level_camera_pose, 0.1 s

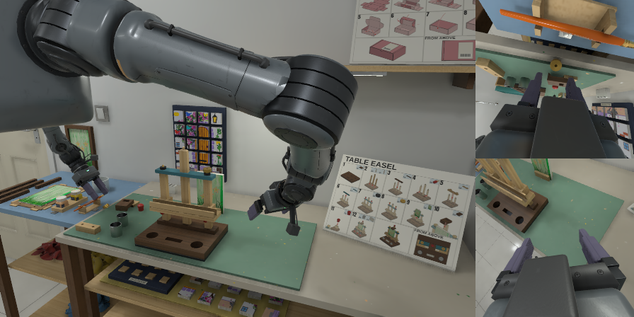R 87 401 819, -28 68 68, 92 0 39, 94. L -588 539 1261, 61 76 -22, 33 0 94, 49. Base. Camera 605, 0 29 96, 100 0 0
R522600455472568568592500539094 L353635565561576478533500594049 B500500500

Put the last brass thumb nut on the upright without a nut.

L355638565561576479532500595049
